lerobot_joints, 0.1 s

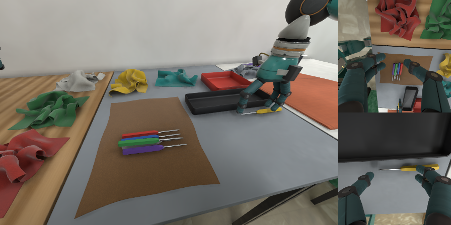R joints 56 73 -58 102 -100 79 -48, 434 -345 34, 0 0 -100, -2 -100 0, 92, tips 0 -55 146, 12 54 147, -12 54 147. L joints 100 69 -79 123 -77 84 74, 370 171 210, -1 0 -100, 100 0 -1, 39, tips 0 29 145, 12 -28 146, -12 -28 146. Torso joints 480. Base. Head -12 38. Camera 193 -18 248, 77 -17 -61, -21 -98 0
{"right_j1.pos": 55.6, "right_j2.pos": 73.1, "right_j3.pos": -57.9, "right_j4.pos": 101.8, "right_j5.pos": -100.0, "right_j6.pos": 78.6, "right_j7.pos": -48.5, "right_grip.pos": 73, "right_thumb_x.pos": 0.0, "right_thumb_y.pos": -55.3, "right_thumb_z.pos": 145.8, "right_index_x.pos": 11.5, "right_index_y.pos": 53.8, "right_index_z.pos": 146.6, "right_middle_x.pos": -11.5, "right_middle_y.pos": 54.0, "right_middle_z.pos": 146.5, "left_j1.pos": 99.7, "left_j2.pos": 69.2, "left_j3.pos": -78.8, "left_j4.pos": 122.6, "left_j5.pos": -77.4, "left_j6.pos": 83.5, "left_j7.pos": 73.8, "left_grip.pos": 31, "left_thumb_x.pos": 0.0, "left_thumb_y.pos": 28.6, "left_thumb_z.pos": 145.2, "left_index_x.pos": 11.5, "left_index_y.pos": -27.6, "left_index_z.pos": 146.3, "left_middle_x.pos": -11.5, "left_middle_y.pos": -27.6, "left_middle_z.pos": 146.2, "t1.pos": 480.4, "forward.pos": 0.0, "left.pos": 0.0, "turn_left.pos": 0.0, "pan.pos": -12.1, "tilt.pos": 37.9}

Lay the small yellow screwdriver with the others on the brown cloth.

{"right_j1.pos": 55.1, "right_j2.pos": 72.6, "right_j3.pos": -58.2, "right_j4.pos": 101.3, "right_j5.pos": -100.7, "right_j6.pos": 78.0, "right_j7.pos": -48.6, "right_grip.pos": 73, "right_thumb_x.pos": 0.0, "right_thumb_y.pos": -55.5, "right_thumb_z.pos": 145.8, "right_index_x.pos": 11.5, "right_index_y.pos": 54.4, "right_index_z.pos": 146.6, "right_middle_x.pos": -11.5, "right_middle_y.pos": 54.3, "right_middle_z.pos": 146.5, "left_j1.pos": 99.7, "left_j2.pos": 69.2, "left_j3.pos": -78.8, "left_j4.pos": 122.5, "left_j5.pos": -77.4, "left_j6.pos": 83.5, "left_j7.pos": 73.8, "left_grip.pos": 31, "left_thumb_x.pos": 0.0, "left_thumb_y.pos": 28.8, "left_thumb_z.pos": 145.2, "left_index_x.pos": 11.5, "left_index_y.pos": -28.0, "left_index_z.pos": 146.3, "left_middle_x.pos": -11.5, "left_middle_y.pos": -28.0, "left_middle_z.pos": 146.3, "t1.pos": 480.4, "forward.pos": 0.0, "left.pos": 0.2, "turn_left.pos": 0.0, "pan.pos": -12.1, "tilt.pos": 37.8}
